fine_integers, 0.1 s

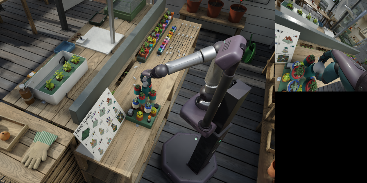R 381 282 365, 3 -2 -100, 100 -9 3, 33, tips 15 21 124, 24 69 125, 7 70 125, -11 43 56, -22 42 51. Base. Camera -344 1018 1461, 48 -44 -75, -65 -76 3
38066,28209,36492,22900,20960,125,3350,1536,2117,12402,2427,6947,12509,659,6986,12545,-1052,4326,5583,-2202,4177,5114,0,0,0

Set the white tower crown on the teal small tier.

38101,28184,35377,22892,20970,130,1897,1687,3748,12049,2299,6070,12303,636,6111,12287,-1074,4360,5550,-2129,4096,5109,3,-10,0
